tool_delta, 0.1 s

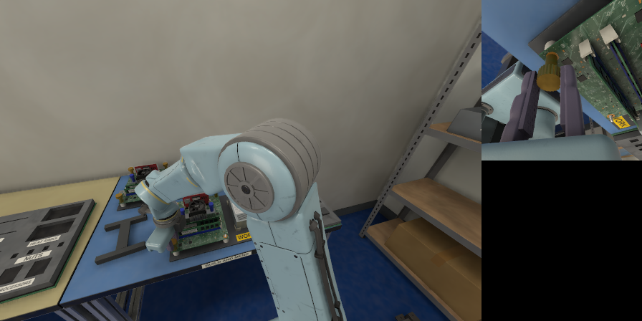R -200 480 322, 0 100 0, 16 0 99, 22. Camera 526, 0 53 85, 100 0 0

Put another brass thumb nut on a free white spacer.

R496500499500500540495
